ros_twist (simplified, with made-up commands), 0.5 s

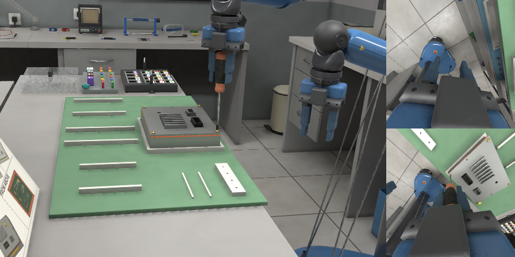R 602 120 1064, 0 0 -100, 84 -54 0, 30. L 401 270 967, 0 0 -100, 76 -65 0, 50. Base. Camera 919 1241 1342, -21 -92 -34, -98 20 5

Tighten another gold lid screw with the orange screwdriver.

right_twist: {linear: {x: -0.003, y: 0.000, z: -0.011}, angular: {x: 0.00, y: 0.00, z: 2.19}}
right_gripper: {position: 0.000}
left_twist: {linear: {x: 0.000, y: 0.000, z: 0.000}, angular: {x: 0.00, y: 0.00, z: 0.00}}
left_gripper: {position: 0.050}
cmd_vel: {linear: {x: 0.000, y: 0.000}, angular: {z: 0.000}}
